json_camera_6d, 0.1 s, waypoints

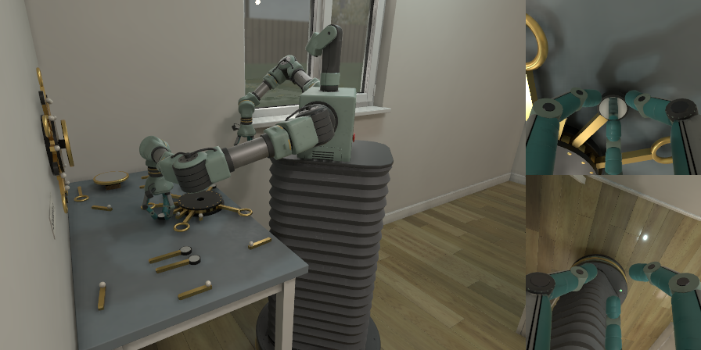R -83 -116 1692, -1 94 35, 94 -11 31, 41, tips 0 -29 146, 24 14 146, -24 14 146. L -356 138 1163, 0 94 35, -89 16 -43, 32, tips 0 24 147, 22 -11 146, -21 -12 146. Base. Camera 1404, 1 -94 -35
{"right": {"position": [-0.083, -0.116, 1.692], "rotation": [-0.328, -0.332, 0.885, 0.945, -0.109, 0.309], "gripper": 0.041, "thumb": [0.000, -0.029, 0.146], "index": [0.024, 0.014, 0.146], "middle": [-0.024, 0.014, 0.146]}, "left": {"position": [-0.356, 0.138, 1.163], "rotation": [0.460, 0.309, -0.833, -0.888, 0.157, -0.432], "gripper": 0.032, "thumb": [0.000, 0.024, 0.147], "index": [0.022, -0.011, 0.146], "middle": [-0.021, -0.012, 0.146]}, "base": [0.000, 0.000, 0.000]}

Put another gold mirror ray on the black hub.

{"right": {"position": [-0.082, -0.112, 1.694], "rotation": [-0.324, -0.336, 0.884, 0.946, -0.104, 0.307], "gripper": 0.042, "thumb": [0.000, -0.029, 0.147], "index": [0.025, 0.014, 0.147], "middle": [-0.025, 0.014, 0.147]}, "left": {"position": [-0.355, 0.131, 1.161], "rotation": [0.463, 0.309, -0.831, -0.887, 0.162, -0.433], "gripper": 0.041, "thumb": [0.000, 0.029, 0.147], "index": [0.025, -0.014, 0.146], "middle": [-0.026, -0.015, 0.146]}, "base": [0.001, 0.000, 0.001]}
